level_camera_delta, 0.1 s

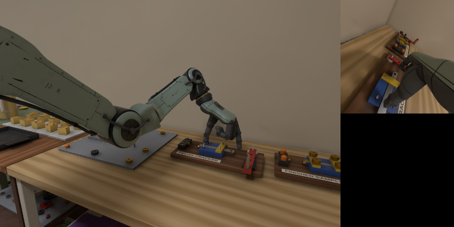R 198 291 725, 1 100 1, 88 0 -48, 76, tips 21 -8 149, 19 121 149, 8 52 89, -13 48 79. Base. Camera 362, 0 24 97, 100 0 0

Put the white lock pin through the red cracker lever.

R500500500500500500507t498495499i500504499m500500500r500500500
